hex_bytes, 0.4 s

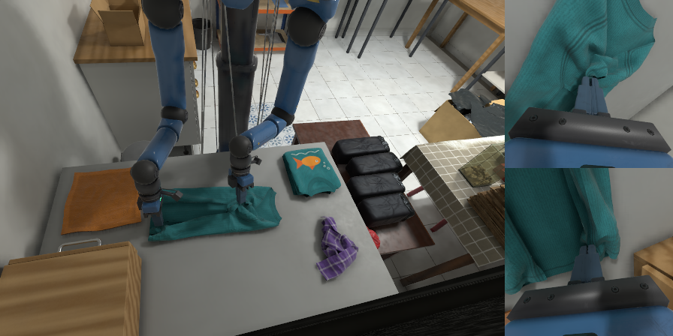R -248 863 368, 6 95 -29, 12 -30 -95, 2. L 42 838 461, 8 93 -37, 55 -35 -76, 3. Base. Camera 900, 8 81 59, 99 -10 0

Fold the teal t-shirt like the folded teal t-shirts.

8007A98377D1819805F2F85675585E80180D728FFF800800800
